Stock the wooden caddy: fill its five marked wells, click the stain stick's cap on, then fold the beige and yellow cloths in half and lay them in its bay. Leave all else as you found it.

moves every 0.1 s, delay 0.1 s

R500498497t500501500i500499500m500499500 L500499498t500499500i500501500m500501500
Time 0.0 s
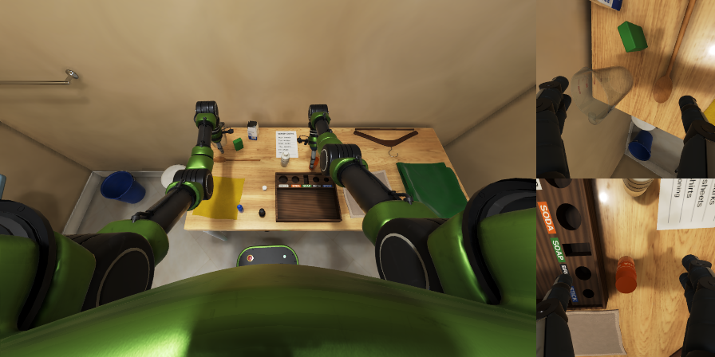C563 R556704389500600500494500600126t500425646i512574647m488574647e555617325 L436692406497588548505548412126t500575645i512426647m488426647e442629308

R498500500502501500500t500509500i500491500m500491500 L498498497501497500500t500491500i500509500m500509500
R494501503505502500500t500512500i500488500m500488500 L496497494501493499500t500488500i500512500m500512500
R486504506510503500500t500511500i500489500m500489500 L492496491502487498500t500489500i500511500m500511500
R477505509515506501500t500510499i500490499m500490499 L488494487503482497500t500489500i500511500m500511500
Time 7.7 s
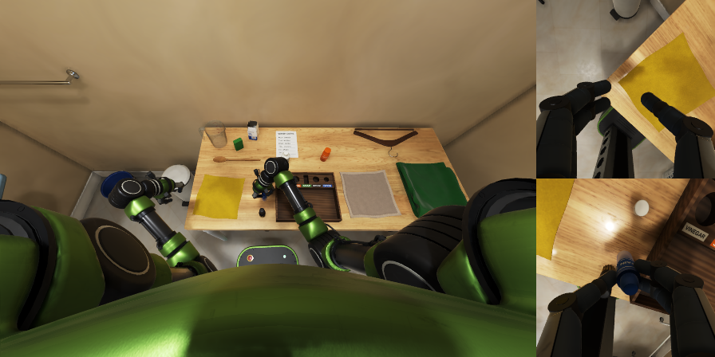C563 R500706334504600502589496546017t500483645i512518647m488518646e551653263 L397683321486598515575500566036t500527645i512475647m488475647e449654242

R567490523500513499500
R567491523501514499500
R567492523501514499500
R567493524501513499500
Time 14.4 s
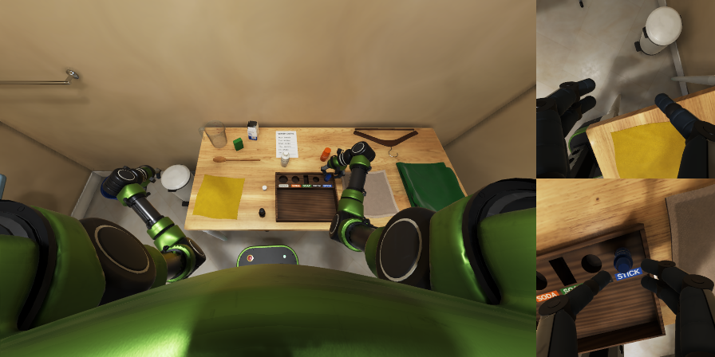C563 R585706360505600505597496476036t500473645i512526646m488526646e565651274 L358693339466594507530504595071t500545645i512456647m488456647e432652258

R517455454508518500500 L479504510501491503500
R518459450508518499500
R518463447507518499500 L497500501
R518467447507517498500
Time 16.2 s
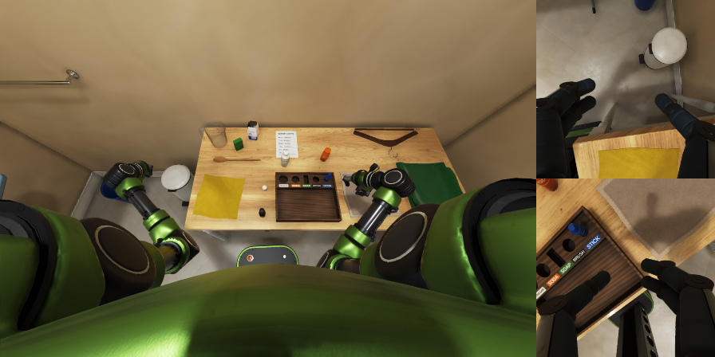C563 R596684332512598517582500443036t500473645i512526646m488526646e553654248 L352694342463593504522504597071t500545645i512456647m488456647e429651262

R501500498
B500501494
B501503483
B502505471
B503507460
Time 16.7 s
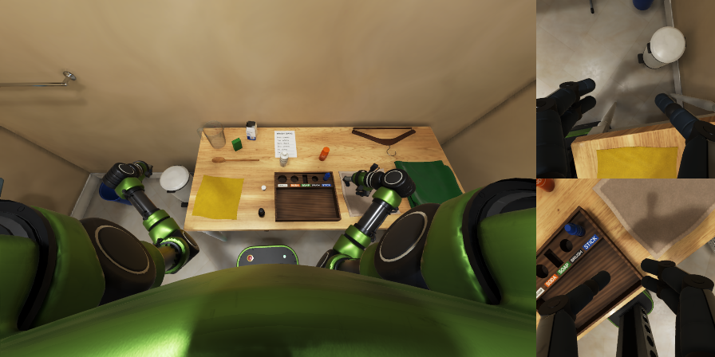C563 R596684332512598517582500443036t500473645i512526646m488526646e552654248 L352694342463593505522504597071t500545645i512456647m488456647e429651263

B503509450
B503510440
B504511433
B505512428
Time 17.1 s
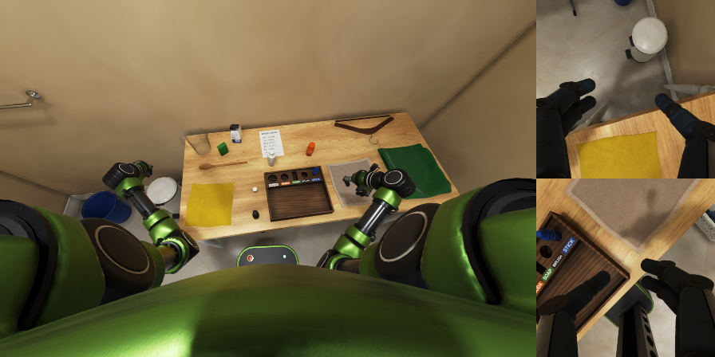C563 R596684332512598517582500443036t500473645i512526646m488526646e553654247 L352694342463593504522504597071t500545645i512456647m488456647e430651264

B505513424
B505513421
B505513421
B505513424
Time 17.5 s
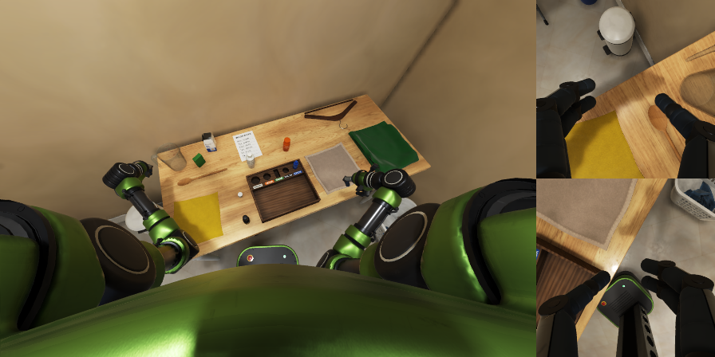C563 R596684332512598517582500443036t500473645i512526646m488526646e553654248 L352694342463593504522504597071t500545645i512456647m488456647e429651262

B505512428
B504511433
B503510440
B503509449
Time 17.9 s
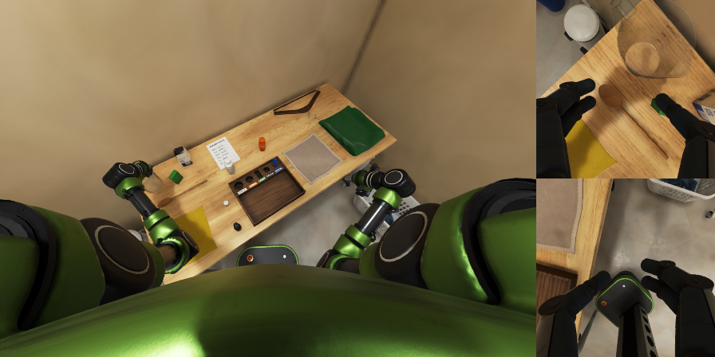C563 R596684332512598517582500443036t500473645i512526646m488526646e553654248 L352694342463593504522504597071t500545645i512456647m488456647e429651262

B503507459
B502505471
B501503483
hold
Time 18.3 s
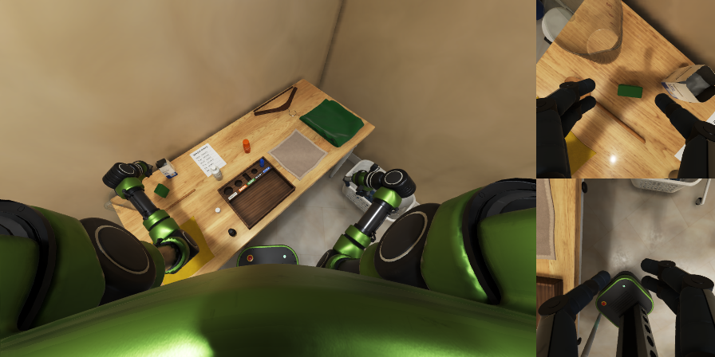C563 R596684332512598517582500443036t500473645i512526646m488526646e553654248 L352694342463593504522504597071t500545645i512456647m488456647e430651262

hold
hold
hold
hold
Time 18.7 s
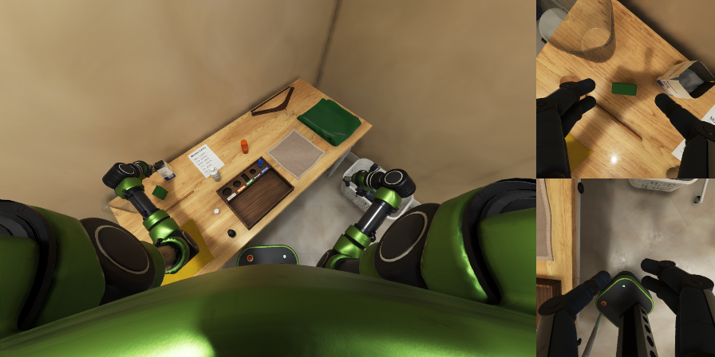C563 R596684332512598517582500443036t500473645i512526646m488526646e553654248 L352694342463593504522504597071t500545645i512456647m488456647e429651262

L500512499
L500525498
L499539497
L499545497500500501500
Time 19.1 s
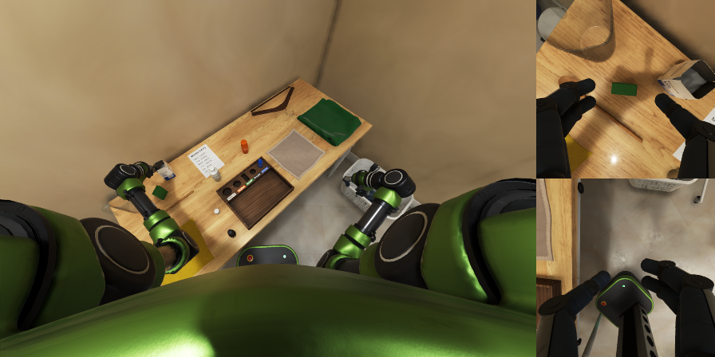C563 R596684332512598517582500443036t500473645i512526646m488526646e553654248 L352699342463593504522504597071t500545645i512456647m488456647e430651261

L499543497
L500536497
L500523498
hold
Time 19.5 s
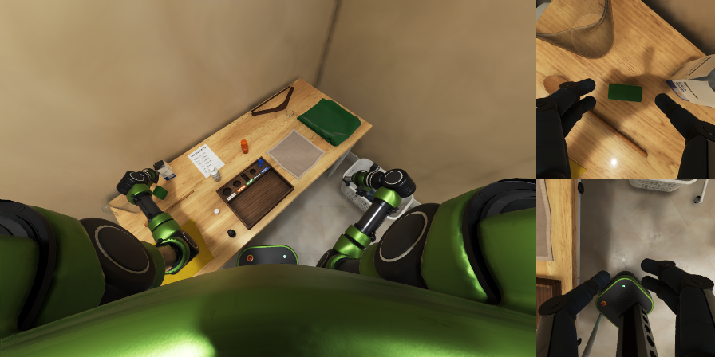C563 R596684332512598517582500443036t500473645i512526646m488526646e553654248 L351713341463593504522505597071t500545645i512456647m488456647e430651261

hold
hold
hold
hold
hold
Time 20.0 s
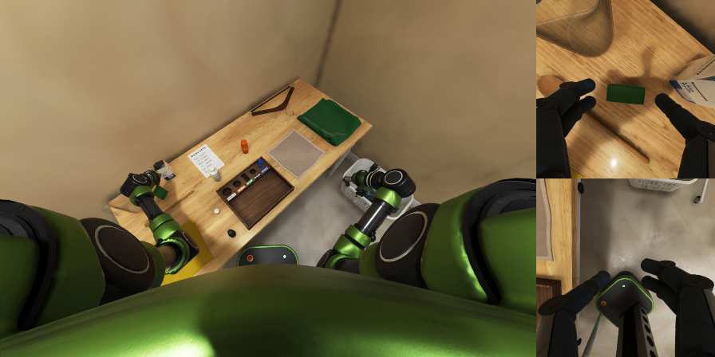C563 R596684332512598517582500443036t500473645i512526646m488526646e553654248 L351714341462593504522504597071t500545645i512456647m488456647e430651261

L501499500
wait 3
L499507499
L498515498500499500500
L499521498
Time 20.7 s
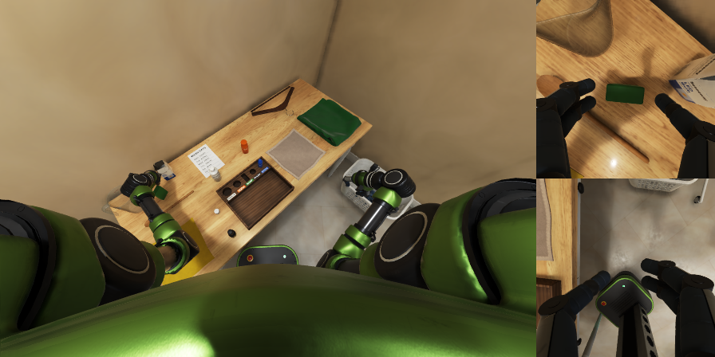C563 R596684332512598517582500443036t500473645i512526646m488526646e553654248 L351716341462593504522505597071t500545645i512456647m488456647e429651262

L499521498
L500515499
hold
hold
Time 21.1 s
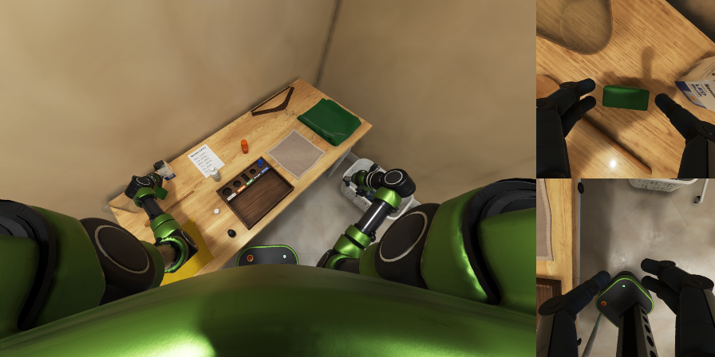C563 R596684332512598517582500443036t500473645i512526646m488526646e553654248 L351721341463593504521505598071t500545645i512456647m488456647e428651262

Lt500496500i500504500m500504500
Lt500488500i500512500m500512500
Lt500488500
Lt500489500i500511500m500511500
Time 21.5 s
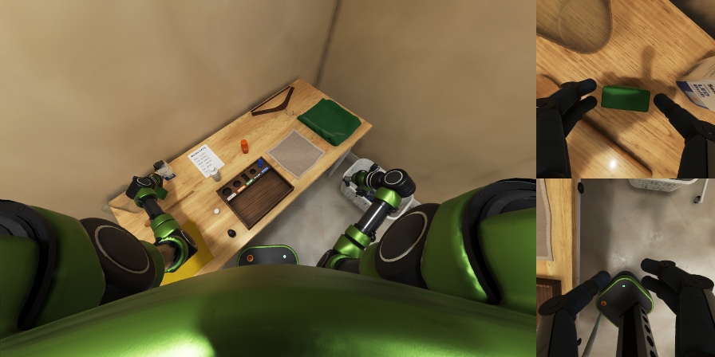C563 R596684332512598517582500443036t500473645i512526646m488526646e553654248 L351721341462593504521504598054t500536645i512465647m488465647e428651263

Lt500496499i500503499m500503499
Lt500491498i500506498m500506498
Lt500485496i500510497m500511497
Li500511498
Lt500485497i500512498m500512498
hold
Lm500513498
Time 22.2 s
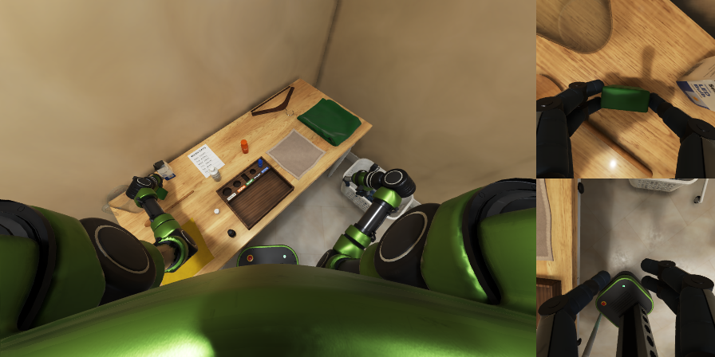C563 R596684332512598517582500443036t500473645i512526646m488526646e553654248 L351722341463593504521505598049t500533645i512467646m488467646e428651263

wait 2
L502485499500504500500
L506471500500508500500
L515459501500515500500
L525455503500520500500
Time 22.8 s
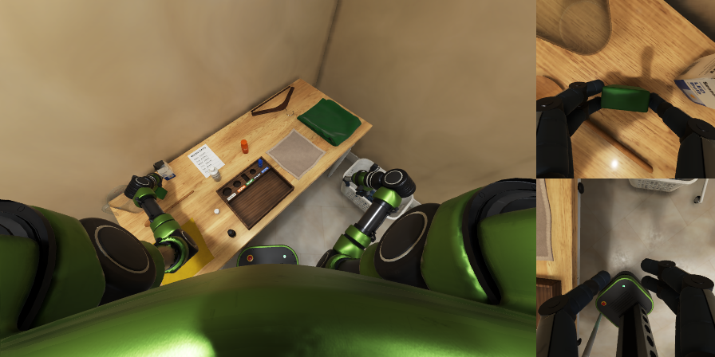C563 R596684332512598517582500443036t500473645i512526646m488526646e553654248 L353715341463593507528505596049t500533645i512467646m488467646e430651261

L535456505500524500500
L542461507500525500500
L547466508500526500500
L550470509500526500500
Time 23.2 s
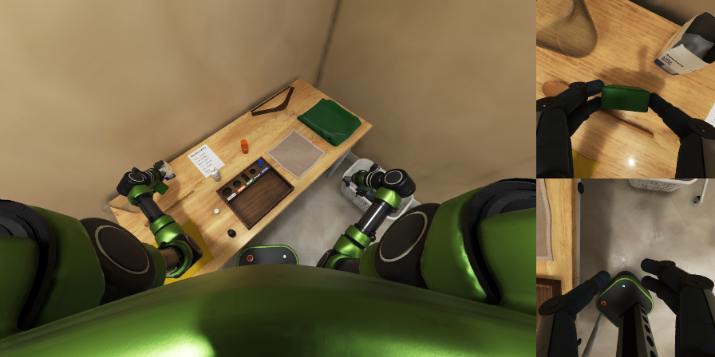C563 R596684332512598517582500443036t500473645i512526646m488526646e553654248 L363703344465592515550505586049t500533645i512467646m488467646e434652258

L551473509500526500500
L553476509500526499500
L553478509500526499500
L554480509500525499500
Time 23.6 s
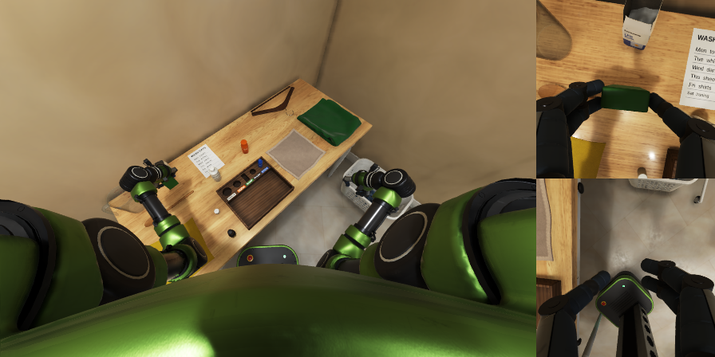C563 R596684332512598517582500443036t500473645i512526646m488526646e553654248 L379695347471592524573505568049t500533645i512467646m488467646e438653255

L554482510500525500500
L555484510500526500500
L555486510500526500500
L555488510499526499500
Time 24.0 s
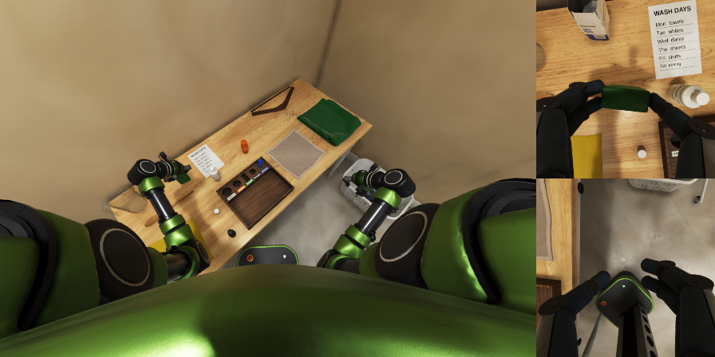C563 R596684332512598517582500443036t500473645i512526646m488526646e553654248 L397689351479592532589505545049t500533645i512467646m488467646e440653255

L556489510500526499500
L556490510500526499500
L556492510500526499500
L556494511500526499500
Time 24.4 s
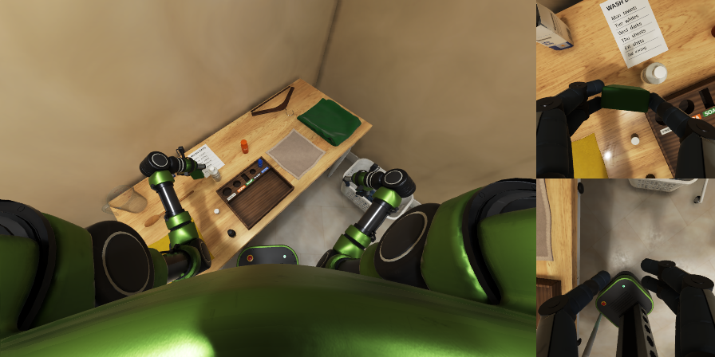C563 R596684332512598517582500443036t500473645i512526646m488526646e553654248 L417686356490593536599505514049t500533645i512467646m488467646e441653256

L556497511500526500500
L556500510500525500500
L556503510500525499500
L556505511500525499500
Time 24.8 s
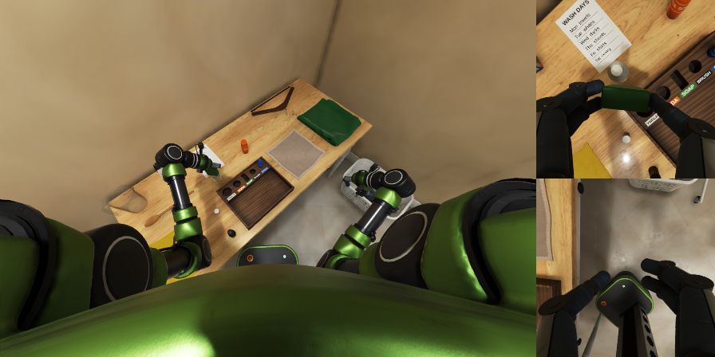C563 R596684332512598517582500443036t500473645i512526646m488526646e553654248 L436686360500593538599505486049t500533645i512467646m488467646e441653260

L555509511500526499500
L554514510500526500500
L551521509500526500500
L547528509500526500500
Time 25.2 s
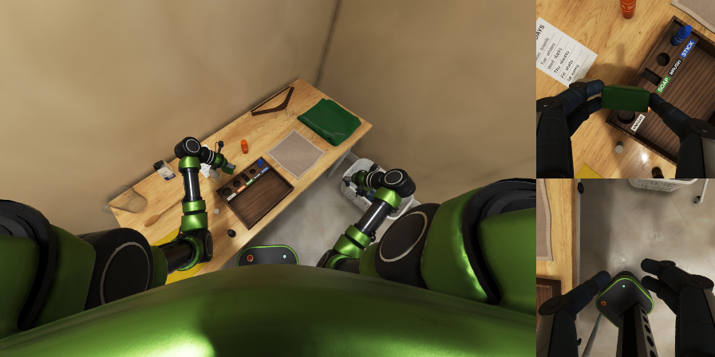C563 R596684332512598517582500443036t500473645i512526646m488526646e552654248 L452689363510593536592505461049t500533645i512467646m488467646e443651267

L540536507500526499500
L531542505500525499500
L520543503500521499500
L510538501500515500500
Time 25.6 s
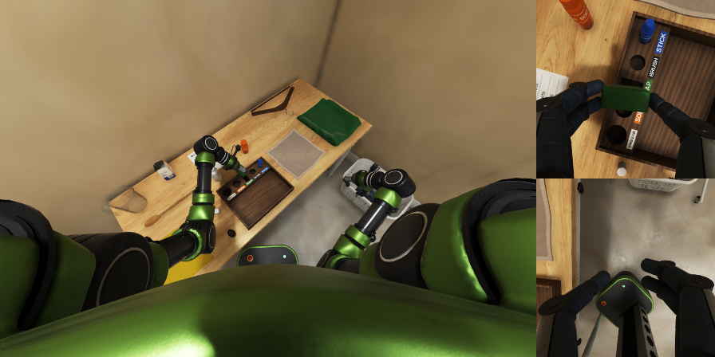C563 R596684332512598517582500443036t500473645i512526646m488526646e552654248 L464701366520593531577505437049t500533645i512467646m488467646e444649274

L504525499500509500500
hold
hold
hold
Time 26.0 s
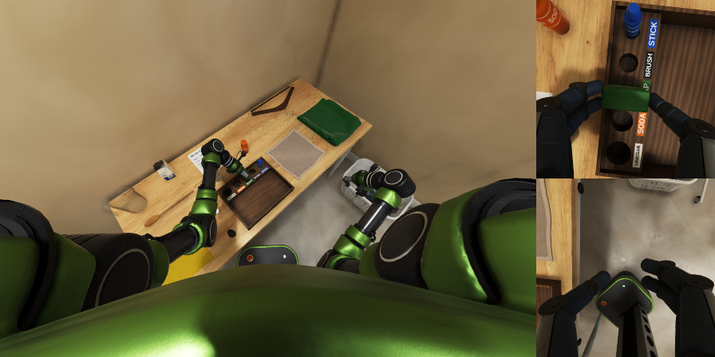C563 R596684332512598517582500443036t500473645i512526646m488526646e552654248 L466709366523593529570505429049t500533645i512467646m488467646e444649276

hold
L499499500501500499500
L497501500505500498500
L495503499510501496500
L494504496513501495500
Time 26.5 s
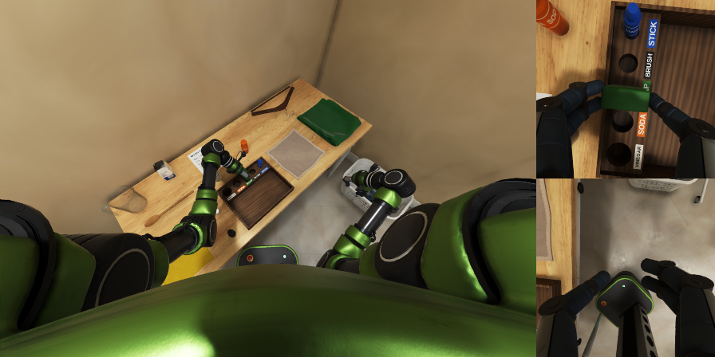C563 R596684332512598517582500443036t500473645i512526646m488526646e552654248 L466710366525592531570506429049t500533645i512467646m488467646e444649275

L494504494514500494500
L496504494511500495500
L498503495
L499502495
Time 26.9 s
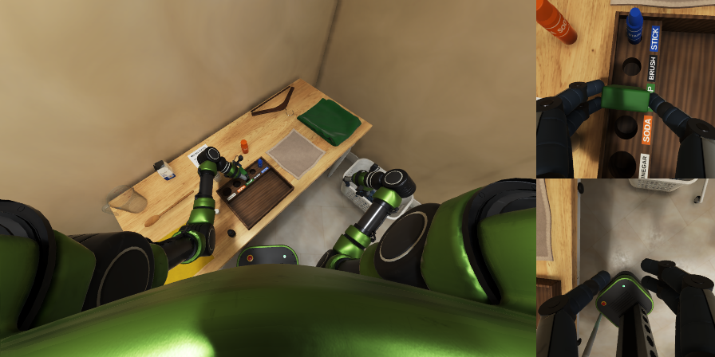C563 R596684332512598517582500443036t500473645i512526646m488526646e552654248 L465711366530585543570511429049t500533645i512467646m488467646e443651268

L499501494
L499500493
L499500491
L500499492
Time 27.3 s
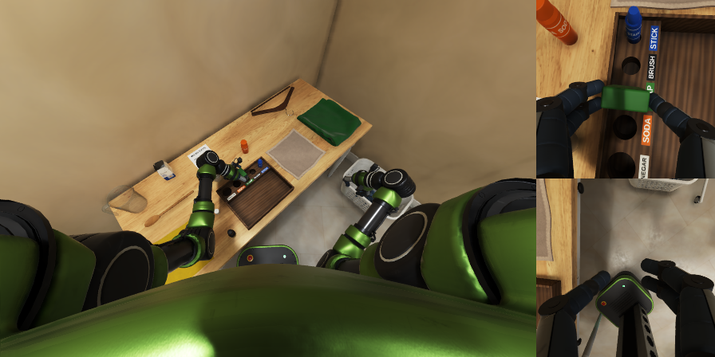C563 R596684332512598517582500443036t500473645i512526646m488526646e552654248 L464712364530584545570512430049t500533645i512467646m488467646e443652265

L501499496497500502500
L502499501494500503500
L503500505491500504500
L503501506490500504500
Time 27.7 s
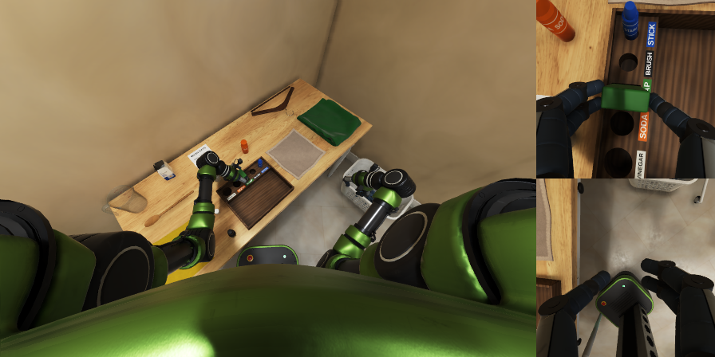C563 R596684332512598517582500443036t500473645i512526646m488526646e552654248 L465712363529586541570511429049t500533645i512467646m488467646e444651268

L503501506490500504500
L503501506491500504500
L502502505493500503500
L501504504495500502500
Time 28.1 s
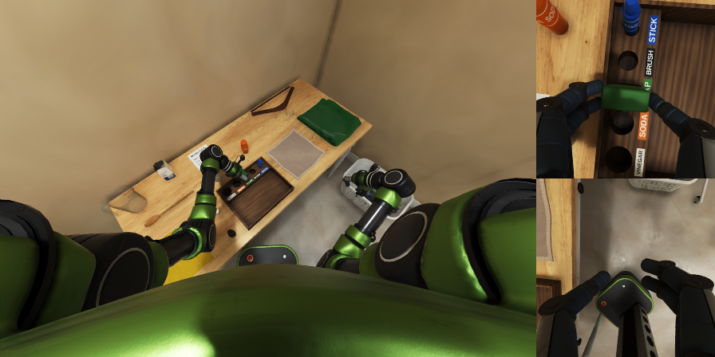C563 R596684332512598517582500443036t500473645i512526646m488526646e552654248 L466713365525592532570506428049t500533645i512467646m488467646e444649275

L500505503
L500506502
L500506502
L500506500
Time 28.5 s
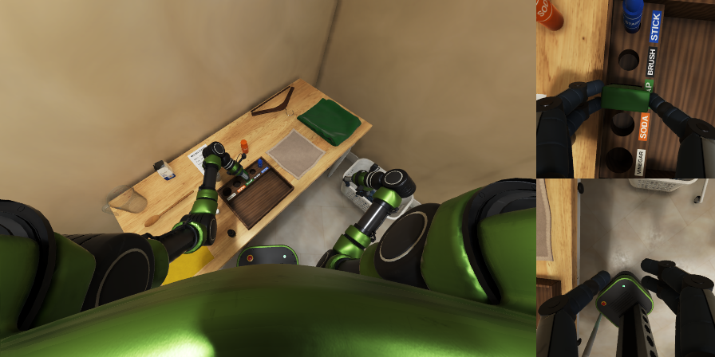C563 R596684332512598517582500443036t500473645i512526646m488526646e552654248 L466715366524593529569504428049t500533645i512467646m488467646e444648278

L500506500
L500506499
L499507499
L499507499
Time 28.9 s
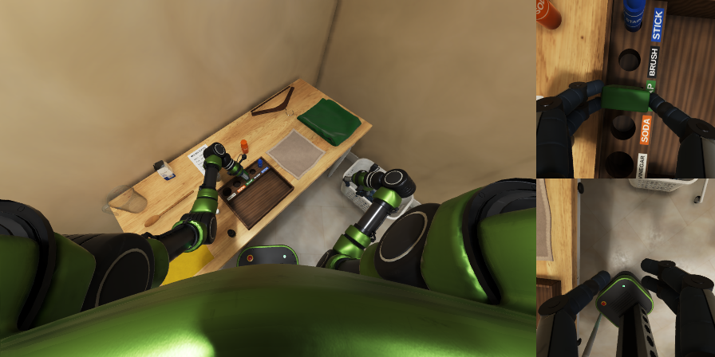C563 R596684332512598517582500443036t500473645i512526646m488526646e552654248 L466717367524593529569504428049t500533645i512467646m488467646e444648278

L499506499
L500506499
L500505499
hold
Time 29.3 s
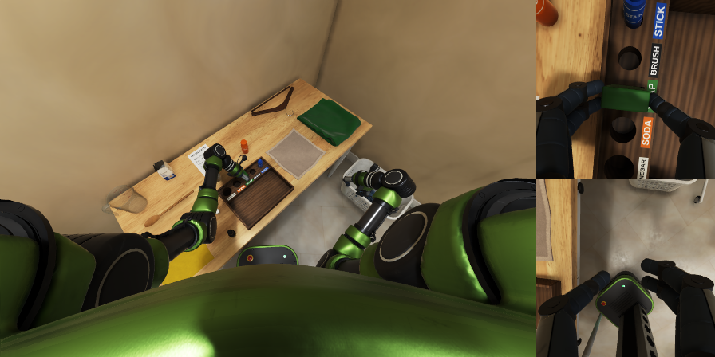C563 R596684332512598517582500443036t500473645i512526646m488526646e552654248 L466720367524593529569504428049t500533645i512467646m488467646e444648279

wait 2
L499500499t500489498i500509499m500509498
L500499499t500496500i500503500m500503500
Lt500501500i500499500m500499500
L500499499t500502500i500498500m500498500
Lt500503500i500497500m500497500
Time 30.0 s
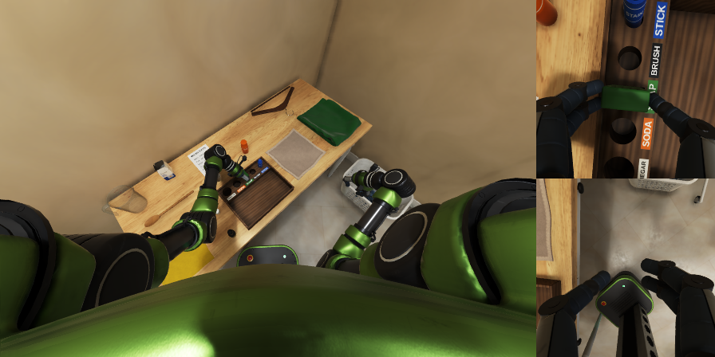C563 R596684332512598517582500443036t500473645i512526646m488526646e552654248 L466720367524593529569504428053t500535645i512465646m488465647e444648279

L499496499t500504500i500496500m500496500
L499485497500498501500t500505500i500496500m500496500
L499473492499495502500
L498466477497491503500
L496468460495487504500t500496500i500504500m500504500
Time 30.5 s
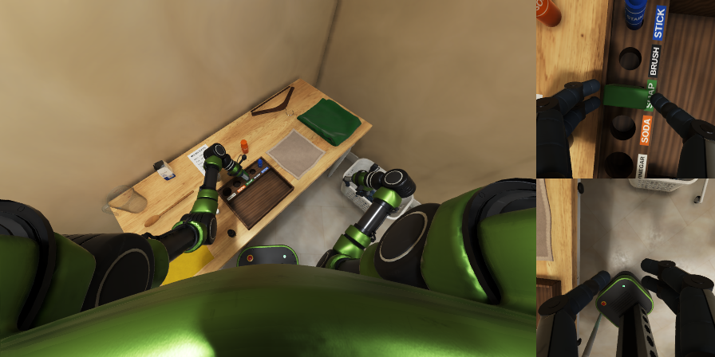C563 R596684332512598517582500443036t500473645i512526646m488526646e552654248 L466715365522593529572505430061t500540645i512461646m488461647e444649275

L494476445494485505500i500505500m500505500
L493484437493483505500t500495500
L493492433493483505500t500495500i500505500m500505500
L492497432493483504500t500495500i500505500m500505500
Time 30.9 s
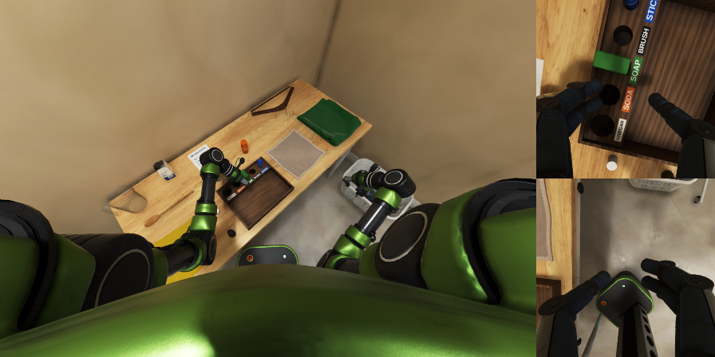C563 R596684332512598517582500443036t500473645i512526646m488526646e552654248 L464707346511596525583505445052t500535645i512466646m488466647e445653256

L492501432492483504500t500495500i500505500m500505500
L492503432492483504500t500498500i500502500m500502500
L492505433492482504500t500493499i500506499m500506499
L492506433492482504500t500498500i500502500m500502500
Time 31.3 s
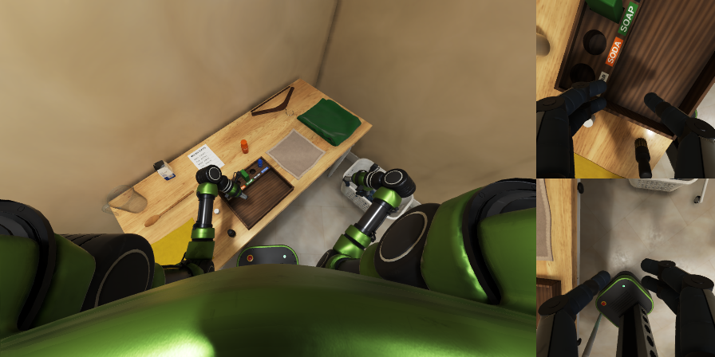C563 R596684332512598517582500443036t500473645i512526646m488526646e552654248 L461708324502598518592505462043t500530645i512470646m488470647e446653235

L492507433492483503500t500493499i500506499m500506499
L492507433491483502500t500502501i500499501m500499501
L492508434491483502500m500498500
L492508438492484502500t500504501
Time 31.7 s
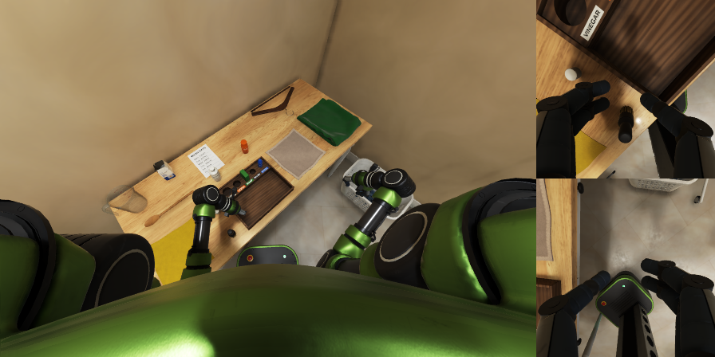C563 R596684333512598517582500443036t500473645i512526646m488526646e552654249 L459710306497600509597505478037t500527645i512473646m488473646e446649216

L493507448493487501500
L495505461495490501500i500499500
L497502476
hold
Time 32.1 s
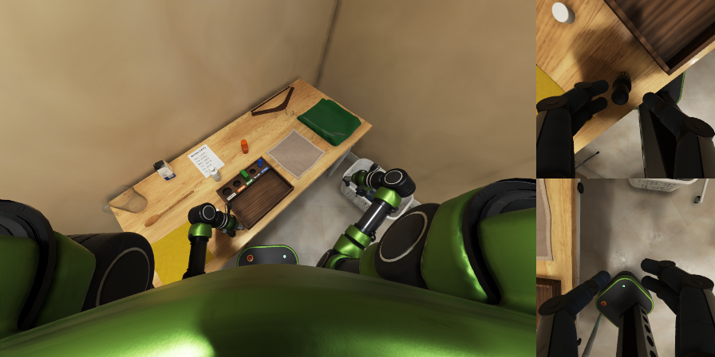C563 R596684333512598517582500443036t500473645i512526646m488526646e552654249 L457712289495600501600505492042t500530646i512471647m488471646e448644204

hold
hold
hold
hold
L500500500
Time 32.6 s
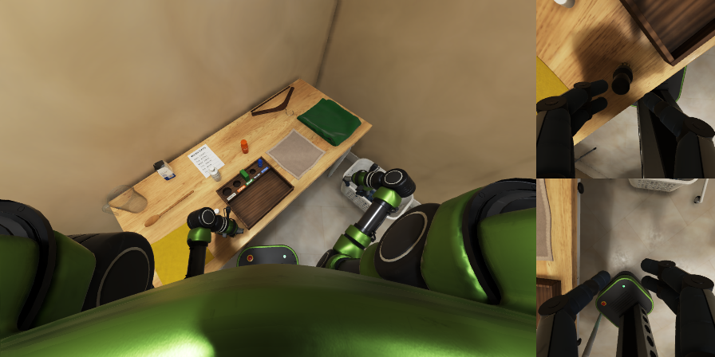C563 R596684333512598517582500443036t500473645i512526646m488526646e552654249 L457712288495600501600505493042t500530646i512471647m488471646e448643203

L499501500
hold
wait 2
L497508501500499500500
L495515502
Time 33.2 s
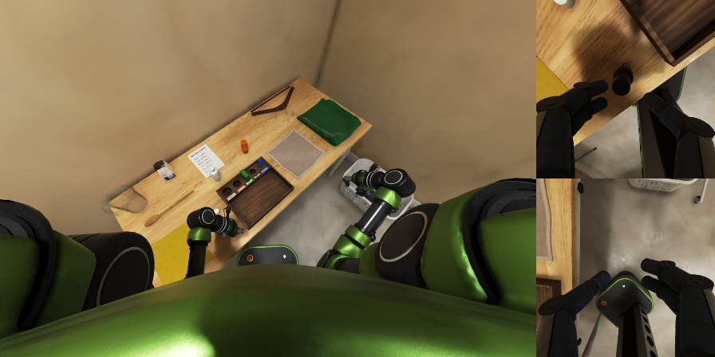C563 R596684333512598517582500443036t500473645i512526646m488526646e552654249 L457713288495600501600505493042t500530646i512471647m488471646e449644204

L495521502
L497522501
L499516500
hold
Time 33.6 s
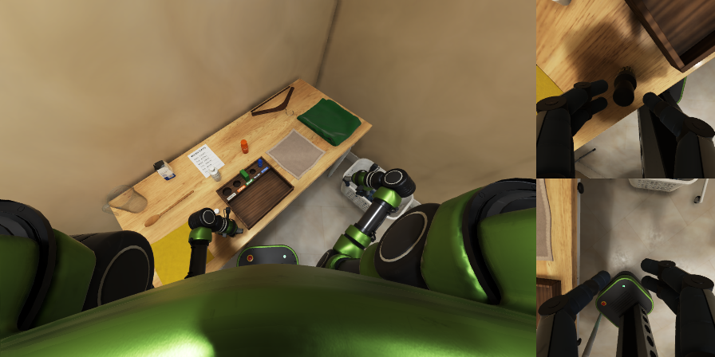C563 R596684333512598517582500443036t500473645i512526646m488526646e552654249 L456720288495600500600505494042t500530646i512471647m488471646e450645205

L500503499
Lt500496500i500505500m500504500
Lt500488500i500513500m500511500
Lt500488500m500511500
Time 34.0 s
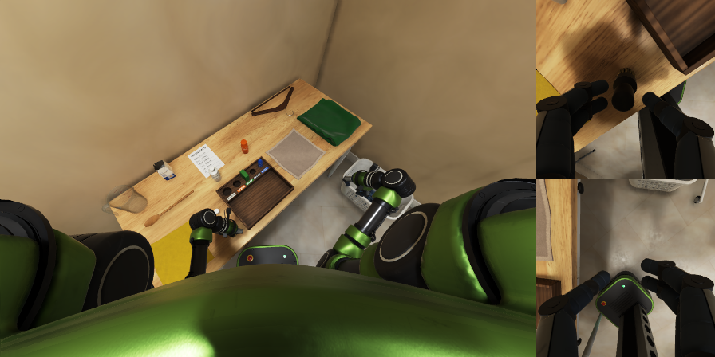C563 R596684333512598517582500443036t500473645i512526646m488526646e552654249 L456720288495600500600505494035t500526646i512475647m488474646e449645206

Lt500488500i500512499m500512500
Lt500494500m500505500
Lt500499500i500501500m500505500
Lt500496498i500503499m500502499
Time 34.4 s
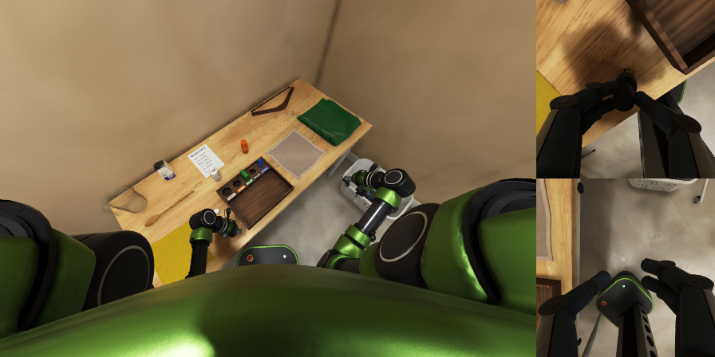C563 R596684333512598517582500443036t500473645i512526646m488526646e552654249 L456720288495600500600505494018t500518646i512483647m488483647e449645206

Lt500490496i500508497m500506498
Lt500484493i500512495m500509496
Lt500487495i500511496
Li500511496
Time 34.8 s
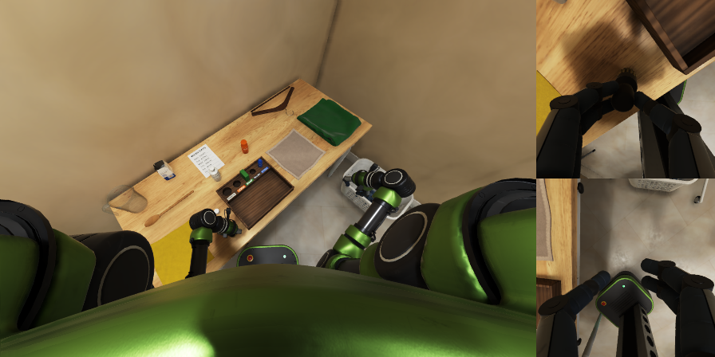C563 R596684333512598517582500443036t500473645i512526646m488526646e552654249 L456720288495600500600505494015t500515645i512484647m488484646e450645206

hold
hold
L499484500
L500469502
L503457514
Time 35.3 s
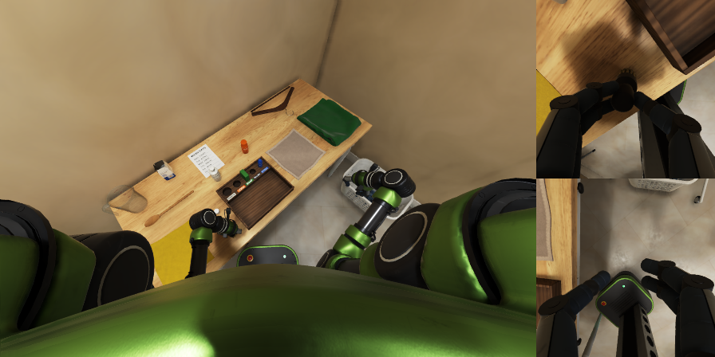C563 R596684333512598517582500443036t500473645i512526646m488526646e552654249 L456718288495600501600505494015t500516645i512484647m488484646e450644205

L507454528
L511458545
L514464557t500486494i500513495m500511496
L517470564
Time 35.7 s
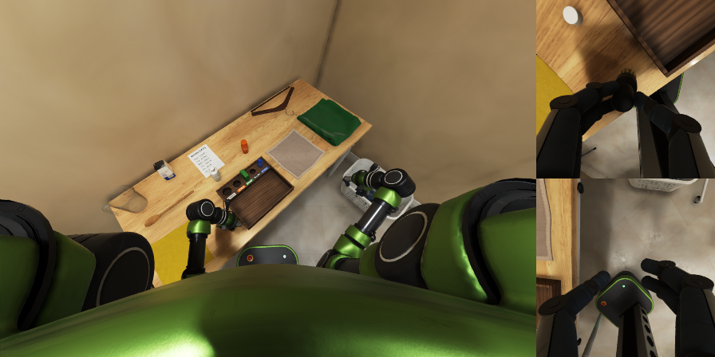C563 R596684333512598517582500443036t500473645i512526646m488526646e552654249 L458704298495600501600505494015t500516645i512484647m488484646e446649216

L518474568
L518478569500500499500
L518480569
L519482569
